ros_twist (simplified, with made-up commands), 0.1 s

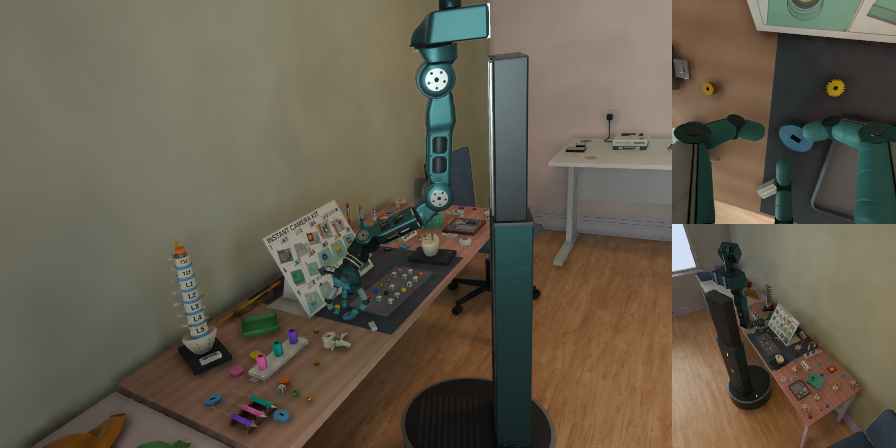R 395 116 26, 14 15 -98, -68 -70 -21, 47, tips 0 -32 137, 27 16 136, -27 16 137. Base. Camera 11 1514 841, 25 -91 -33, -97 -22 -12

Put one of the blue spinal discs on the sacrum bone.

twist: {linear: {x: 0.000, y: 0.002, z: -0.060}, angular: {x: 0.00, y: 0.00, z: 0.00}}
gripper: {position: 0.048}
thumb: {thumb_x: 0.000, thumb_y: 0.000, thumb_z: 0.000}
index: {index_x: 0.000, index_y: 0.000, index_z: 0.000}
middle: {middle_x: 0.000, middle_y: 0.000, middle_z: 0.000}
cmd_vel: {linear: {x: 0.000, y: 0.000}, angular: {z: 0.00}}
